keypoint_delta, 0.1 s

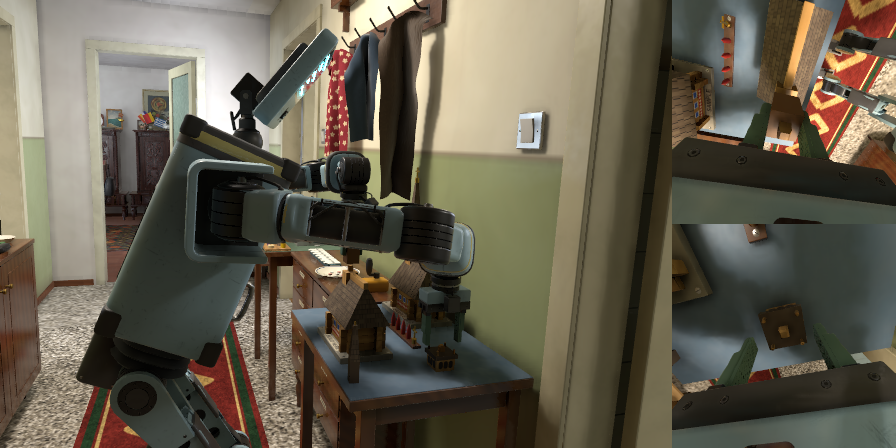R 265 443 1128, 0 100 0, 96 0 29, 72. L 49 272 1286, 0 100 0, -96 0 -30, 33. Base. Camera 517, 0 16 99, 100 -3 0

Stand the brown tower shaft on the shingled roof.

R501512500499499499499499499 L499508500531499510468499490
